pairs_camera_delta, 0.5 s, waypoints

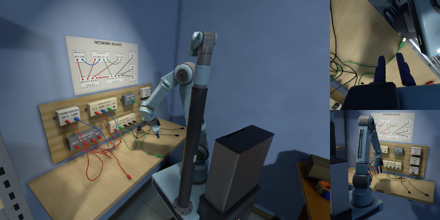R -55 159 985, 27 84 47, 37 36 -86, 23. Base. Camera 1496, 6 -93 -36

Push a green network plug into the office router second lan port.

position x=+14 y=+96 z=-3 rotation rx=-1.7 ry=+30.6 rz=+7.0 | base forward=+0 left=+0 turn_left=+0.0
